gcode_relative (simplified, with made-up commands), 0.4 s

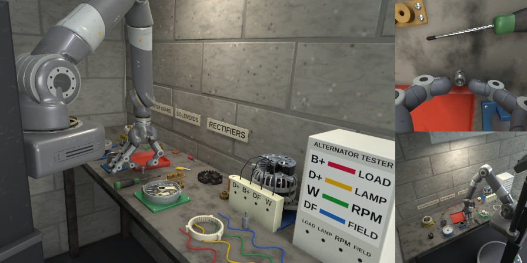R 484 95 30, 0 0 -100, -87 49 0, 23, tips 0 -26 157, 30 121 160, 0 20 159, -30 121 160. Base. Camera -317 -646 472, 82 51 -26, 53 -84 5

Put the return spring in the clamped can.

G91 G1 X-0.8 Y-0.1 Z-1.2 A0.0 B0.0 C0.0 S11.4
M100 (thumb) 0.0 5.5 0.8
M100 (index) 0.0 1.3 -0.4
M100 (middle) 0.0 -5.2 0.8
M100 (ring) 0.0 1.3 -0.4
